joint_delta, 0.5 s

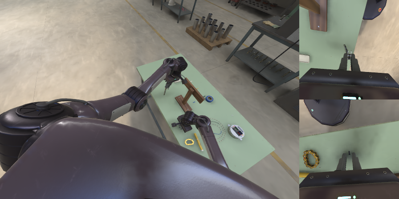R joints 7 14 -28 81 -54 -74 126, 405 -116 12, 3 -4 -100, 72 70 0, 16. L joints 46 -9 -11 44 -36 -102 103, 604 89 183, -11 19 -98, -79 58 20, 9. Torso joints 945. Base. Camera 117 26 790, 46 20 -86, 40 -92 0

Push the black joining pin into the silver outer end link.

R497500502504499498501501 L499500501502499498500491 B500500500
